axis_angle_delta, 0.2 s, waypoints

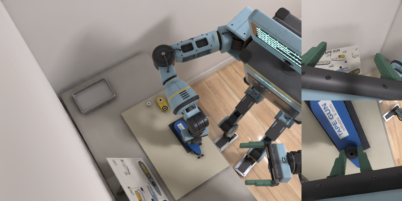R 438 -125 61, 0 0 -100, -90 43 0, 26. L 515 118 480, 72 -69 -7, -69 -71 -11, 110. Base. Camera 911 126 1444, -31 -34 -89, -73 69 -2

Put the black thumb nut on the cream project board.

right position: 0.0 -0.1 0.2; rotation: -0.52 -0.05 0.85 0.1; gripper: 0.0
left position: 0.0 0.0 0.0
base: 0.0 0.0 0.0
